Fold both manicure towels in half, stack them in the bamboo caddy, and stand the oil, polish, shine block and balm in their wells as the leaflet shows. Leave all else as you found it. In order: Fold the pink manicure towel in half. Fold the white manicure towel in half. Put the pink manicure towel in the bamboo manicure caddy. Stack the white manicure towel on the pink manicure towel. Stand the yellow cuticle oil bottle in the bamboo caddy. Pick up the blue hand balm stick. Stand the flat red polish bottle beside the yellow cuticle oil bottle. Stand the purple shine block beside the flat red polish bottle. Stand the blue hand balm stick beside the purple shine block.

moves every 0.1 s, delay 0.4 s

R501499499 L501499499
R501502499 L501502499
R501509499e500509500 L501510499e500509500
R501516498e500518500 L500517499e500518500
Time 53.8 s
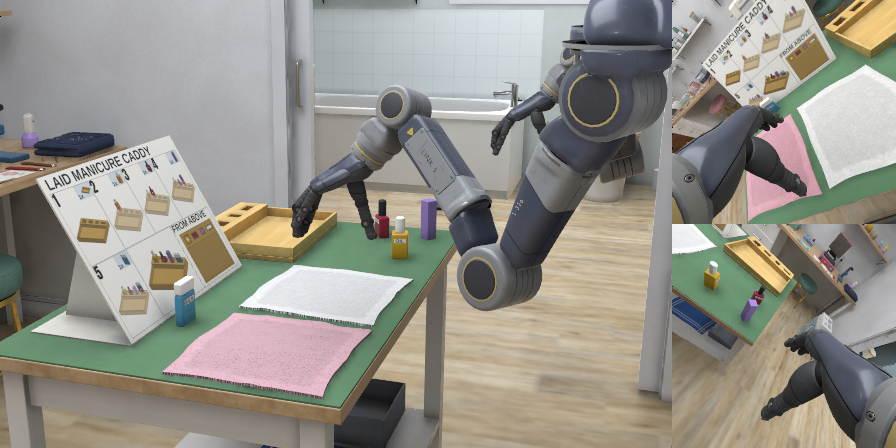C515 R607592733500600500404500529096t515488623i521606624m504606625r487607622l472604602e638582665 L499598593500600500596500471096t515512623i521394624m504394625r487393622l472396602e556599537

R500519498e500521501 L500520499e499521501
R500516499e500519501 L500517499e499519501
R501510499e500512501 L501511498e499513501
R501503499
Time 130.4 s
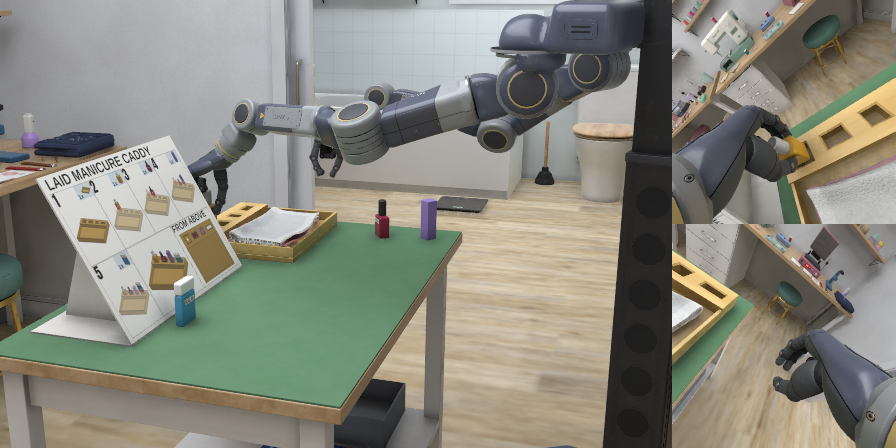C515 R495615788489599500407490536017t515531624i524563625m506563625r490540566l479539560e599583759 L430616701495600502595505470029t515478624i524434626m507433625r490457555l478458551e512564634

L501507500
L502504500
hold
hold
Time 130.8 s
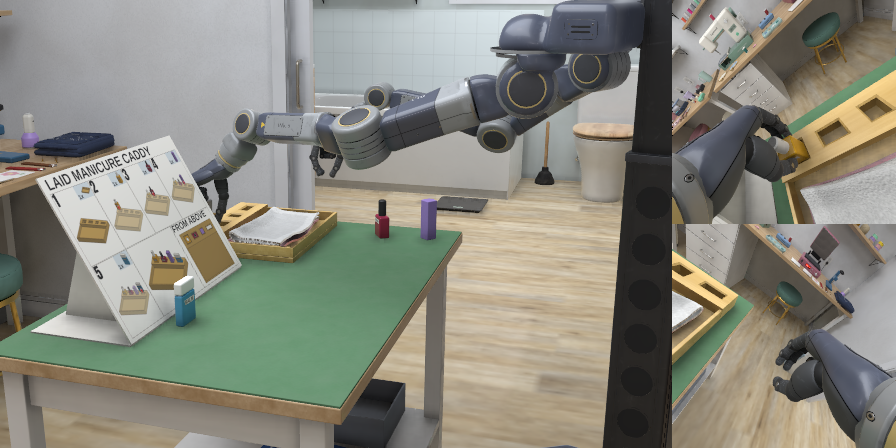C515 R495615788489599500407490536017t515531624i524563625m506563625r490540566l479539560e599583759 L430621701495600502595505470029t516477625i524434626m506433625r490457555l478458551e513567635

Lt500492499i499505499m500503499
Lt499500500i500501500m500501500
Lt500501500i500498500m500498500
Lt500502500i500497500m500497500
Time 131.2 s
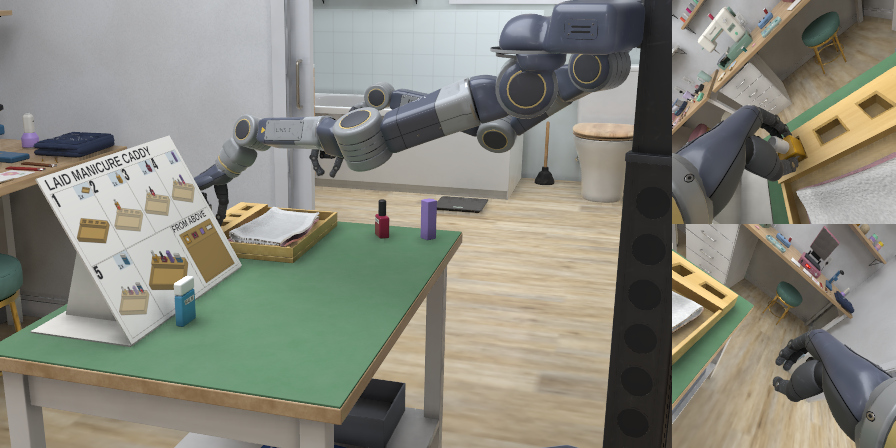C515 R496614788489599500407490536017t515531624i524563625m506563625r490540566l479539560e599583759 L430623702495600502595505470029t516477625i524433626m506433625r490457555l478458551e513567636

Lt501503500i500496500m500496500
Lt500507500i500490500m500492500r500501502l500501501
Li500490500m500491500r500504504l501502505
Lt499504500i500493499r500501505l500501503
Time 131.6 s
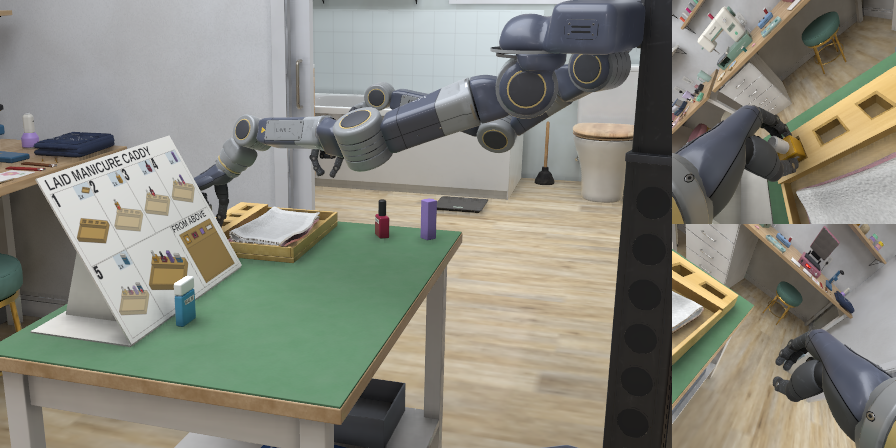C515 R495615788489599500407490536017t515531624i524563625m506563625r490540566l479539560e599583759 L430623702495600502595505470033t516479625i524432626m506431625r490457555l478458551e513567636

Li500498499r500501503l501502505
Lr500499504l500500503
Lr500500504
Ll500500502
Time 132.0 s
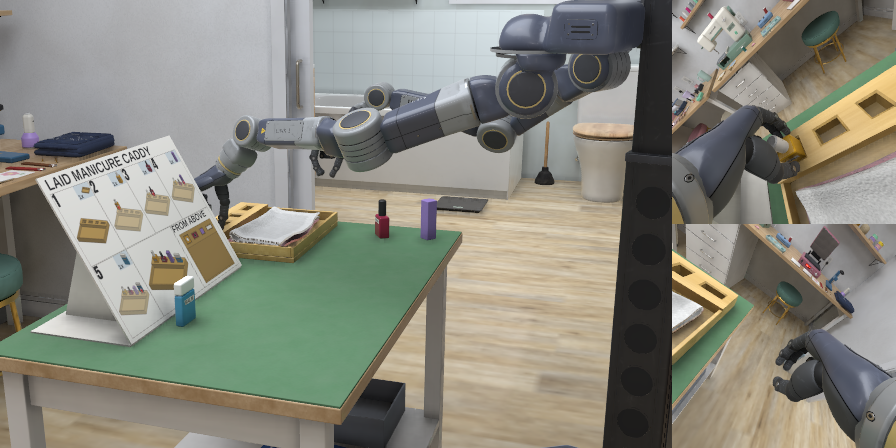C515 R495615788489599500407490536017t515531624i524563625m506563625r490540566l479539560e599583759 L430623702495600502595505470049t516485625i524421626m506422625r490459559l478459554e513567636

L501496499r500500502
L502491499
L502483499r500501501
L502474499r500501501l501501501
